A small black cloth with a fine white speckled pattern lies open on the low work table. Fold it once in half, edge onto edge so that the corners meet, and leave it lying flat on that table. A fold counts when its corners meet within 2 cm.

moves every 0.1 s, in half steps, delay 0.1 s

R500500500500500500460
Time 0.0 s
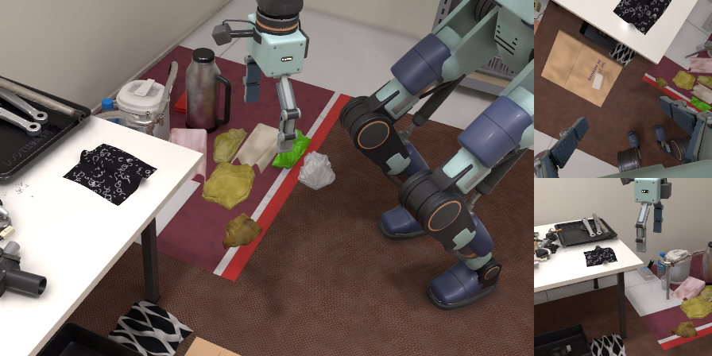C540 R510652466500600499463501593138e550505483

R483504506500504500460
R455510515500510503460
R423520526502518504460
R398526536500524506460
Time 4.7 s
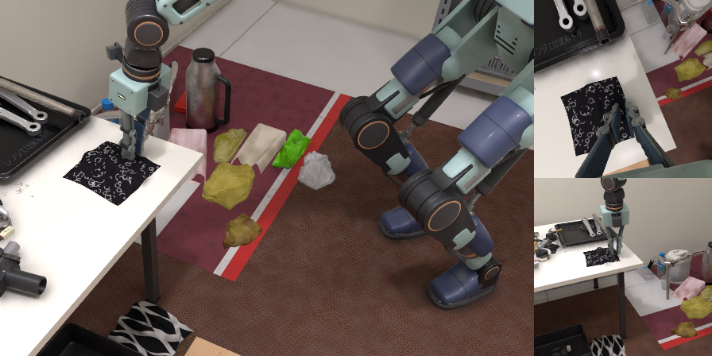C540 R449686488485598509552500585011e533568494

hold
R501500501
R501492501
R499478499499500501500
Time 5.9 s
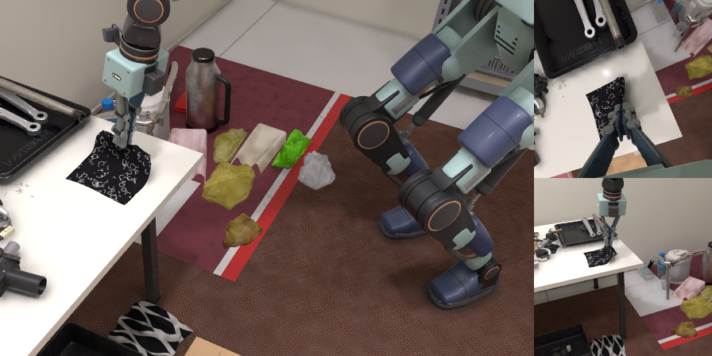C540 R446675483479598501552510585001e532555492

hold
R493496487496500504500
R486494474493500507500
R483498462489500509500
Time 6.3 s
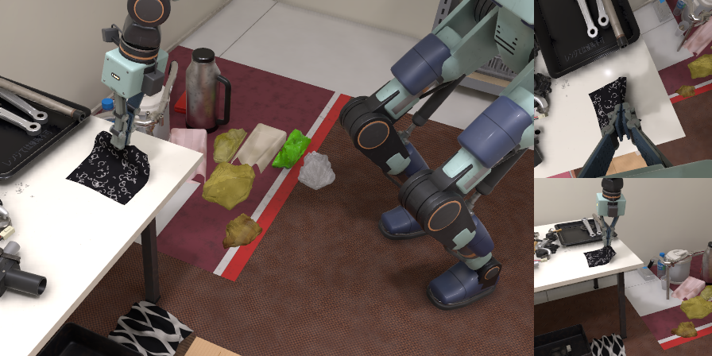C540 R445675481477597500552513585001e532555492

R483506457488498510500
R482514458486498512500
R482522458485498513500
R485528466486498512500
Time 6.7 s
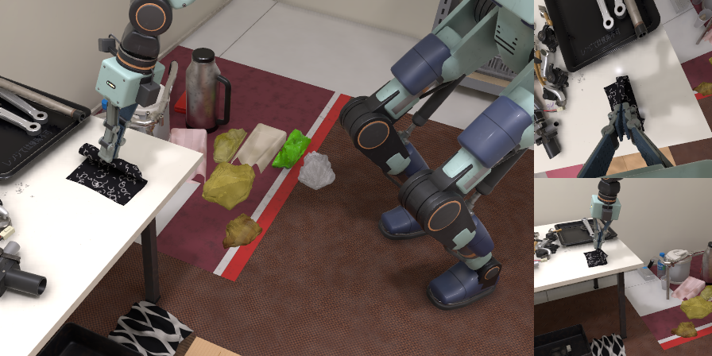C540 R441677472469595491550524583001e532556492

R491530478489498509500
R494524489492498506500
R498518496
hold
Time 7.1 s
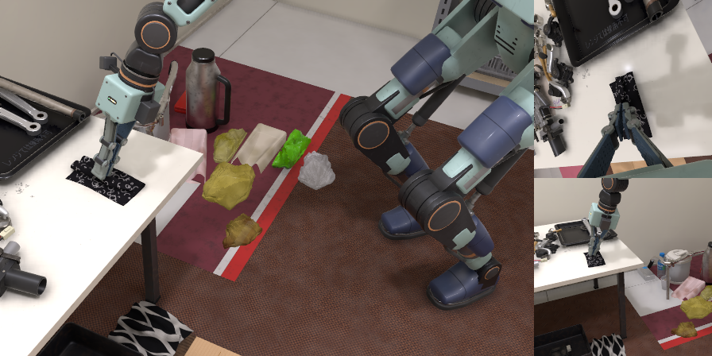C540 R439682468464592484547533582001e531562494

hold
hold
R499500499500500500534
R497498497500500500540
R498486496500500500540
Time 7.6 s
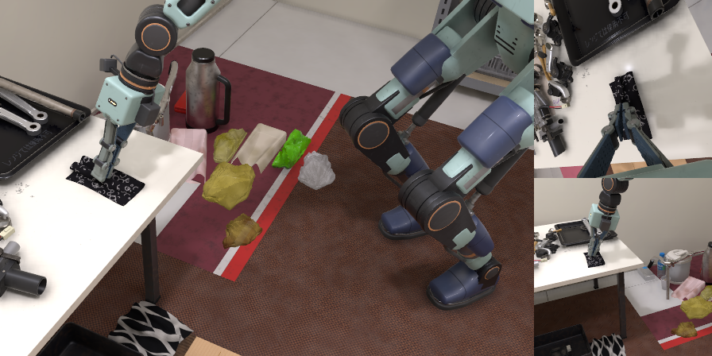C540 R439683467464592484547533582002e531563494

R501472499500500500540
R507446501500500500530
R517424505
R537416510
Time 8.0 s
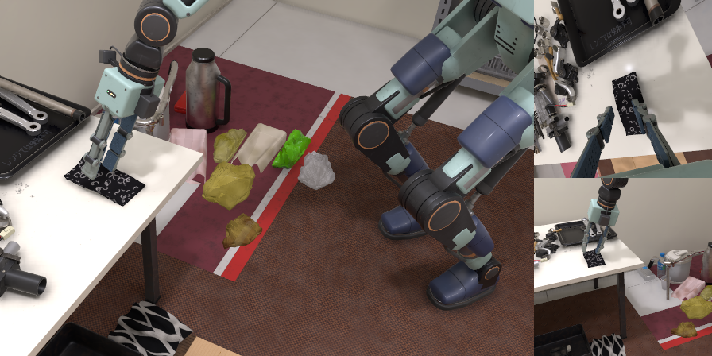C540 R440676467464592484547533582048e531555494

R553422517
R554444518
R546462516
R526484511
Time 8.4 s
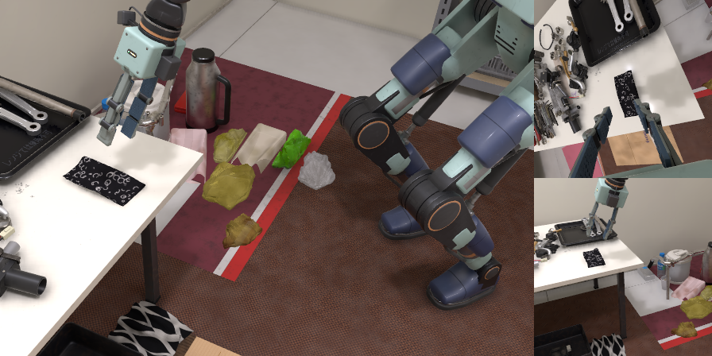C540 R449660470463592483546533582050e533531495

R507496504
hold
hold
hold
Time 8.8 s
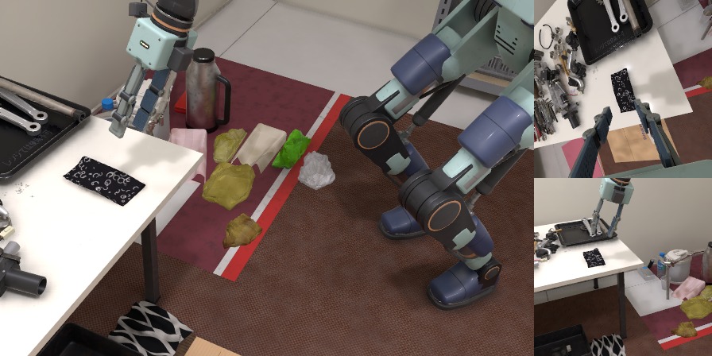C540 R453658471464592484547533582050e533526496

hold
R499500501
hold
R499500501
hold
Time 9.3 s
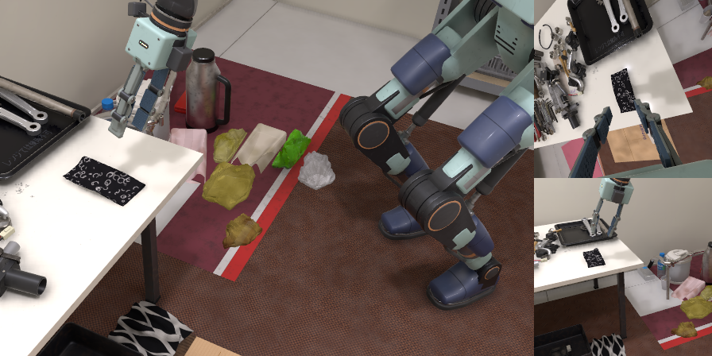C540 R452658471464592484547533582050e533526496

hold
hold
hold
hold
